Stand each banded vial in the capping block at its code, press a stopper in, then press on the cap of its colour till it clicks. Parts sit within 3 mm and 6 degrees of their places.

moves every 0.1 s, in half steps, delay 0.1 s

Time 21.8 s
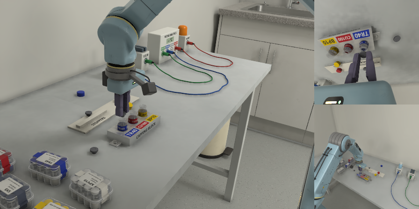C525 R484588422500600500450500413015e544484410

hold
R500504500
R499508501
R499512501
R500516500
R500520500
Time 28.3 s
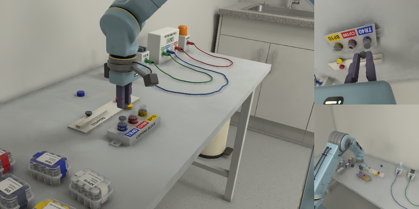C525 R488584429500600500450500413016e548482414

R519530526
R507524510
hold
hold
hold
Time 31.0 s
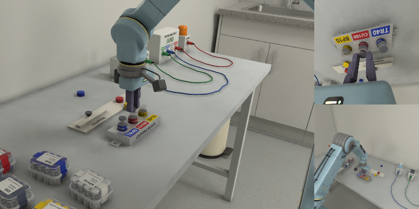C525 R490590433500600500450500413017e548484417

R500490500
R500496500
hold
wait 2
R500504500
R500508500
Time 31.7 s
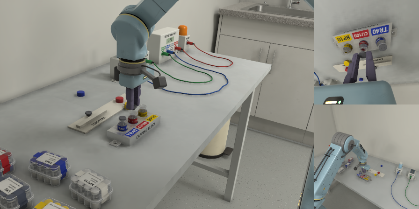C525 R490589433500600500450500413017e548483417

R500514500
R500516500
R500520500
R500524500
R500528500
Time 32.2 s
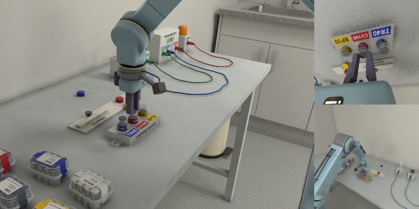C525 R490592433500600500450500413017e547485417

R501536499
R501538499
R501536499
R501522499
R501506499
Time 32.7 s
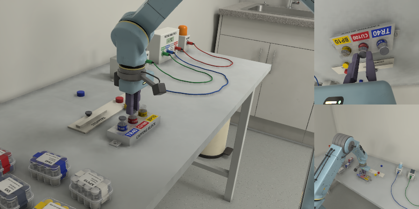C525 R490592433500600501450501413017e546485417

R500496500
R500488500
R500488500
hold
hold
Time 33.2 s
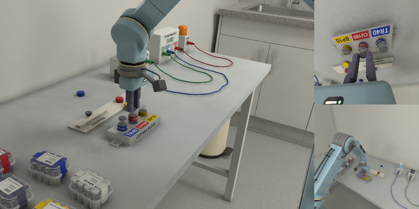C525 R490590433500600500450500413017e547484417

hold
hold
R500508500
R500514500500500500510
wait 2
R500502500
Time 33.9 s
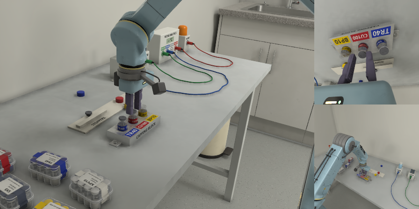C525 R490592433500600500450500413028e547485417

hold
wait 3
R501496499
R500492497
R499490499
R494490500
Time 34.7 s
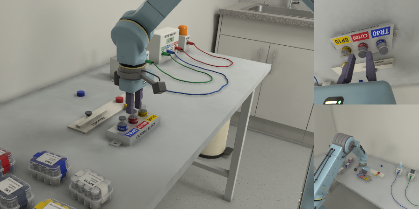C525 R490591432500600500450500413027e547484417

R471486511
R443486523
R419504533
R408520536
R410526534
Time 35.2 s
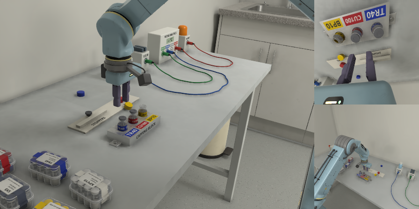C525 R477589438500600500450500413028e539496418

R417524532
R436526527
R452530518
R472522512
R489510506
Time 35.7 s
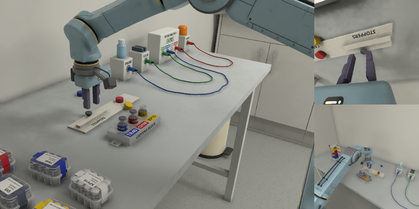C525 R459596445500600500451500413027e530517420

hold
hold
hold
R500510500
R500520500
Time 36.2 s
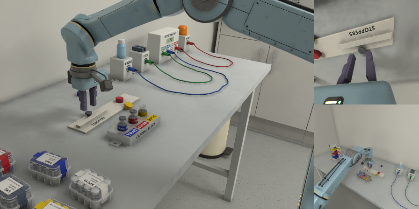C525 R458598445500600500451500413028e530518420

R501520499
R501514499500500500473
R501508501
R502504504
hold
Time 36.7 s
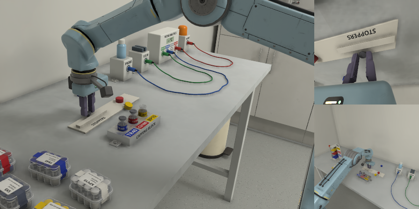C525 R458601445500600500450500413018e530520420

hold
R500500500
hold
hold
R500488500
R503476500
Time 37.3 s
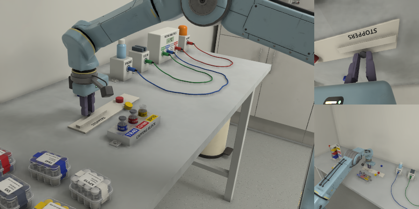C525 R459600445500600500450500413016e530519420

R521466498
R544464497
R566464497
R585470495
R592474493
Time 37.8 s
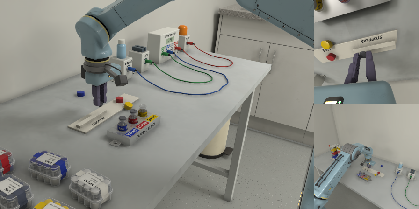C525 R472591445500600500450500413016e538500421

R593476495
R586480496e555434508
R579484495
R559496496
R538506498
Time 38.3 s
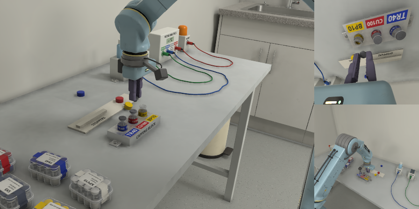C525 R494587443500600500450500413016e552483422

R520508499
hold
hold
hold
hold
R500506500
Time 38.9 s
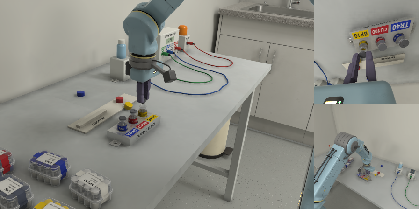C525 R496588443500600500450500413017e552482422

R499512501
R499516501
R500516500
R501518499
R500520500
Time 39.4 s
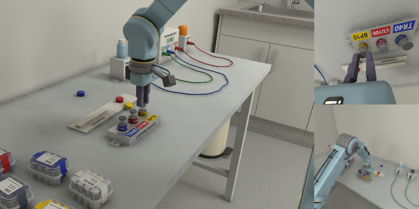C525 R496592443500600500450500413017e551484423

R500524500
R501530501
R500530500
hold
R500518500
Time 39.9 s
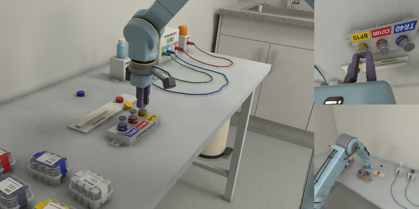C525 R496592443500600501450501413017e550485423

R500506500
R500496500
R500490500
R500488500
hold
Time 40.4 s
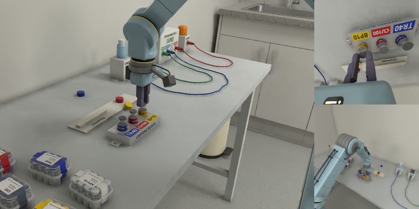C525 R496590443500600500450500413017e551484423

hold
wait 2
R500508500
R499512499500500500510
R499510499
hold
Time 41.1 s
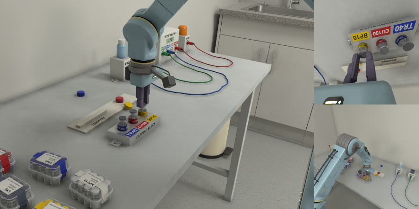C525 R496592443500600500450500413024e551485423

hold
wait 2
R501496499
R500492497
R500490497
R497490503501500501505
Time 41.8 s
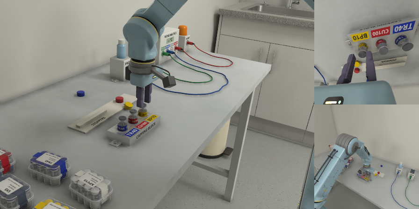C525 R496591443500600500450500413028e551484423

R484488526506498511500
R469488550510498521500
R459506569515498528500
R455526573516496529500
R462536560515496525500
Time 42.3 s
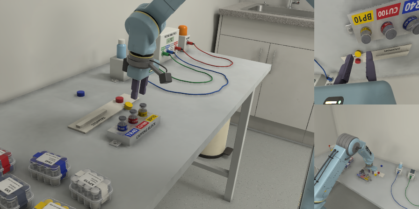C525 R489590454484598509452500412033e552486427

R476532540510498518500
R488518519506500511500
hold
R500502500
hold
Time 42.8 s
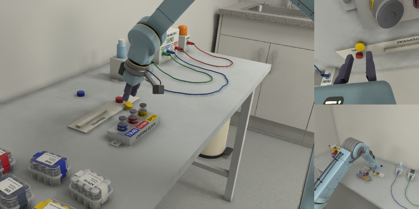C525 R485595462473595515453500412033e551490430

hold
hold
R499512501500498500500
R499524504500496500500
R500532503
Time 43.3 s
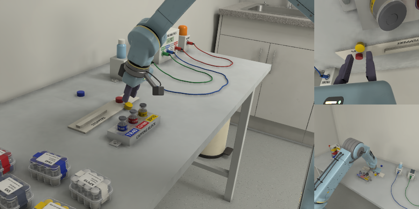C525 R484598462473595514454500411033e550492431

R500528500
R500522497
R500512500500500500468
R501504501
R502500504
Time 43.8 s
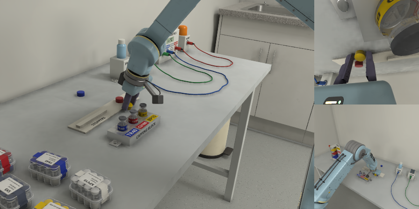C525 R484603462472595514455500411025e548495432

hold
hold
hold
R500490500
R503476497499500499500
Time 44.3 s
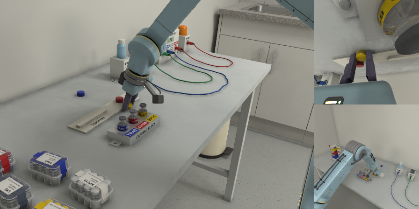C525 R484602463473595514455500411023e549494432

R509460484496500493500
R518450470493500485500
R527446451489498476500
R532450440485498472500
R535456434484500471500
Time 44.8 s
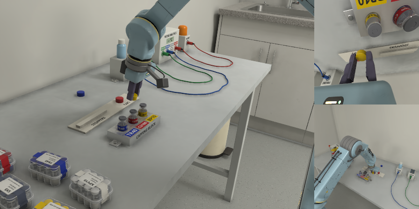C525 R490590453487599506455500411023e552485426

R535468437485500472500
R527494454488500478500
R516516471494500486500
R507518487497500492500
hold
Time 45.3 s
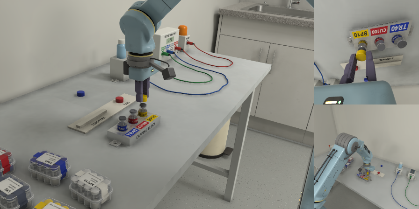C525 R496588442505600498455500411023e551484423

hold
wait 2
R501506501
R503510503
R503516503
R501520501
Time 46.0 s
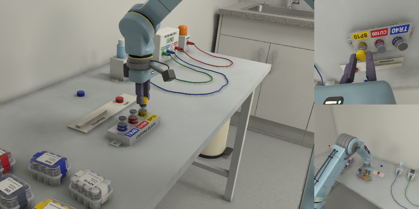C525 R496589443505600498455500411023e551485423

R500522500
R500522500
R500522500
R500528500
R503528500
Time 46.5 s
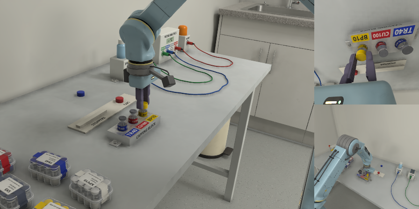C525 R496593443504600498455501411023e549487423

R503526500
R503512500
R501500501
R501490501
R500482500
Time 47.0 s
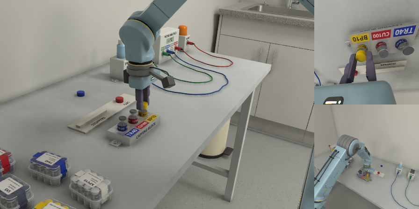C525 R496593443505600498455500411023e550486424

R500486500
hold
hold
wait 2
R500508500
R501516499500500500510
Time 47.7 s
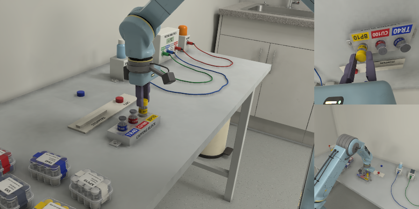C525 R496591443505600498455500411023e550486423

R500514500500500500509
hold
R500500500
hold
hold
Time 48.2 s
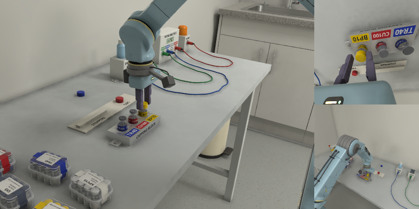C525 R496593443505600498455500411032e549487424

hold
R499496499
R500490497
R500480497
R497474503
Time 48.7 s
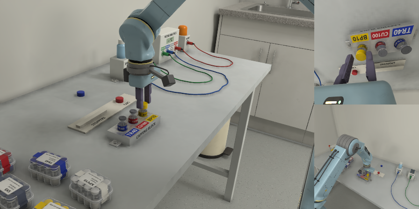C525 R496591442505600498455500411032e550485423

R481476526501500501500
R465486552500500503500
R452504573502500504500
R446520584
R441530585502500504500
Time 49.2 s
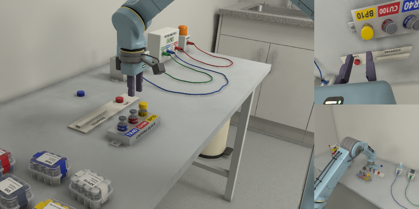C525 R486589457503600499455500411032e547494429

R446532581502500504500
R459530561
R474528539503500503500
R488518519
hold
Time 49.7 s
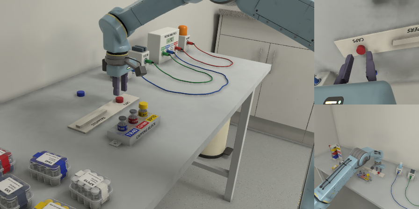C525 R477596471500600500455500411032e541511435

hold
hold
hold
R499512499
R497524500
R499524501
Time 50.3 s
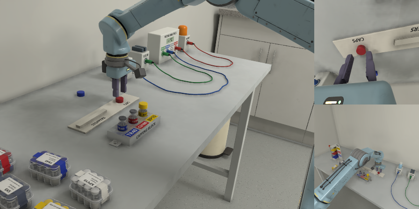C525 R477599471500600500455500411032e541513435

R500518500
R500512500
R500508500500500500468
R501504501
R503502503
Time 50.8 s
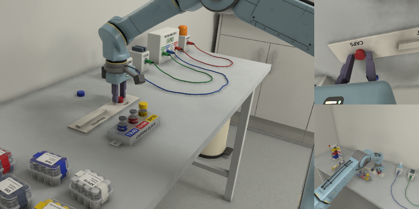C525 R477602471500600500455500411024e540515436

hold
hold
hold
R499490501
R500476497
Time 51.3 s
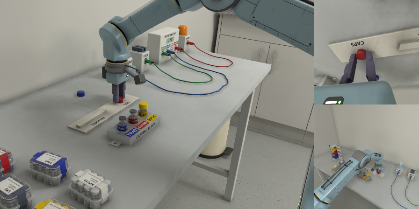C525 R477601471500600500455500411023e541514436

R508462477e514458494
R516458454
R522460430
R529466412
R531470406
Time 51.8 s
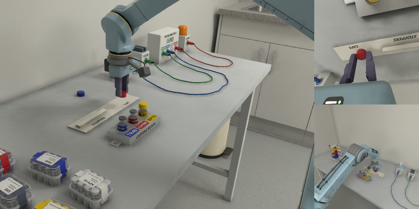C525 R482591457500600501455500411023e545498429

R531472406
R530476410
R529482417
R522496436
R513510457
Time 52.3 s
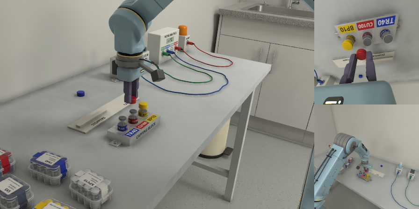C525 R489586434500600500455500411023e549483418

R507512481
hold
hold
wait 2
R499506501
R497512500
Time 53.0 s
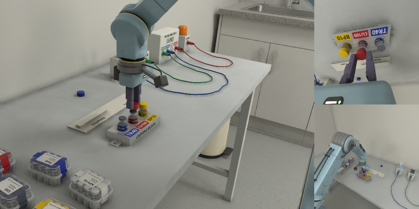C525 R490588432500600500455500411023e549483417

R497516500
R500518500
R501520501
R500522500
R500524500
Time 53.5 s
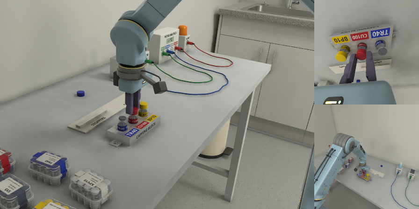C525 R490592432500600500455500411023e547485417

R500530500
hold
hold
R501510499
R501498499
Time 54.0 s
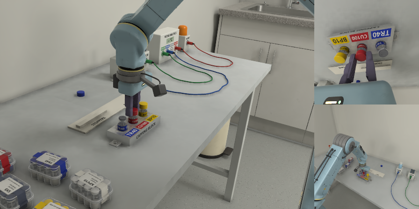C525 R490593432500600501455501411023e546486417

R501490499
R501482501
R500486500
hold
R500500500
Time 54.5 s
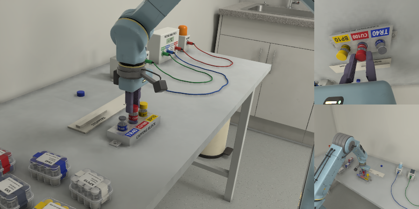C525 R490590432500600500455500411023e547484417

hold
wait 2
R500504500
R500510500
R500512500
R500510500500500500510
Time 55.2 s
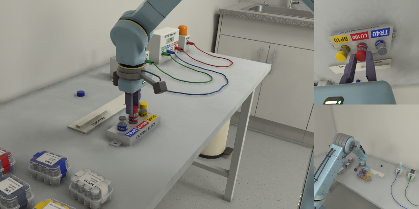C525 R490592432500600500455500411023e547485417

R500506500500500500509
hold
hold
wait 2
R500496497
R498492496
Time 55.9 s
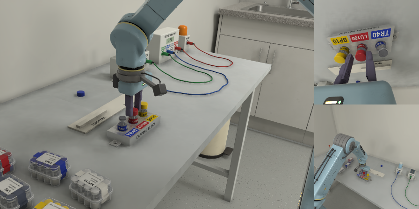C525 R490593432500600500455500411032e547486417

R500482497
R497476503
R481478523503500506500
R459484544506500511500
R442496564506500514500
